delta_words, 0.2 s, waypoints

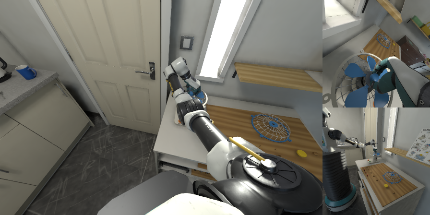R 210 519 601, 0 100 0, 98 0 -22, 19, tips 16 30 124, 24 63 125, 6 64 125, -10 42 56, -22 41 51. Base. Head -26 47. Camera 705, 0 75 67, 100 -1 0

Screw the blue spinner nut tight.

R right 1 near 2 cw 4 close 14t500506498i500497499m500497499r501500500l501499501 B499500500
